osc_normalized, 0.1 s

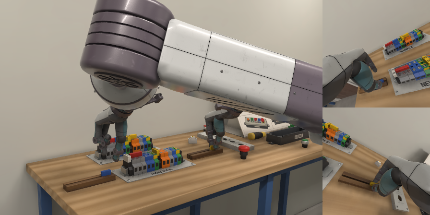R 809 54 39, 8 0 -100, 100 -6 8, 0, tips 21 43 153, 26 66 155, 9 55 79. L 738 495 88, 7 1 -100, -95 -31 -7, 20, tips 21 -30 153, 22 -86 155, 9 -55 93. Camera -262 860 451, 86 -46 -20, -47 -88 2

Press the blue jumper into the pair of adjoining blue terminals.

[0.000, 0.000, 0.000, 0.000, 0.000, 0.000, 1.00, 0.000, 0.000, 0.000, 0.000, 0.000, 0.000, 0.000, 0.000, 0.000, 0.001, 0.036, -0.002, 0.000, -0.005, 0.007, 0.66, 0.000, 0.000, 0.000, 0.000, 0.000, 0.000, 0.000, 0.000, 0.000]
